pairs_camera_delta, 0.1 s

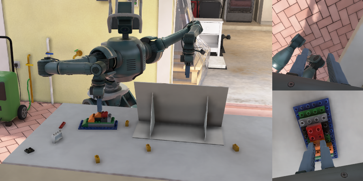R -181 91 1696, -1 94 33, -1 33 -94, 12. L 298 -94 1990, -1 94 33, -6 33 -94, 40. Base. Camera 737, 1 -94 -33

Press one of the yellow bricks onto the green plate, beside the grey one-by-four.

R: position x=+0 y=-2 z=-1 | L: position x=+0 y=+0 z=+0 | base forward=+0 left=+0 turn_left=+0.0
